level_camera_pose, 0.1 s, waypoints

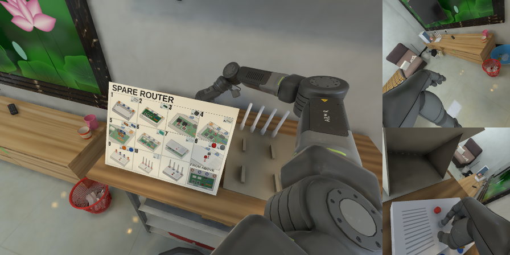R 82 462 564, -4 100 1, -99 -4 -13, 9, tips 15 27 125, 16 60 123, 6 43 74, -10 40 66, -21 39 60. L -483 206 -152, 0 100 1, 76 0 -65, 96, tips 15 12 123, 21 -106 124, 4 -106 125, -13 -107 122, -28 -104 102. Base. Head -39 40. Camera 532, 5 70 71, 100 -7 0
R520616391496600501401496487009t500500500i500500500m500500500r500500500l500500500 L379551212500600501576500435096t500500500i500500500m500500500r500500500l500500500 B500500500 E500500

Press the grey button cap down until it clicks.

R523618391500600500401500487015i498513504m500500499l500500499 L379551213500600501575501434096 E503499
